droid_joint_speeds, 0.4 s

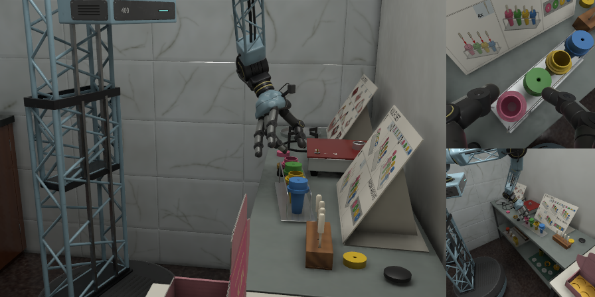R joints 17 78 35 120 37 -68 58, 662 80 150, 58 -24 -78, -35 -94 2, 60, tips 0 -42 175, 30 115 165, 0 41 178, -30 115 165. Torso joints 836. Camera 1110 -1269 527, -43 86 -27, 89 45 0

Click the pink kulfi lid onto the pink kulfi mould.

[-0.29, 0.08, 0.07, 0.06, -0.01, -0.10, -0.03, 0.61, 0.000, 0.001, 0.002, 0.000, 0.006, -0.006, 0.000, 0.000, 0.000, 0.000, 0.009, -0.009, 0.000]
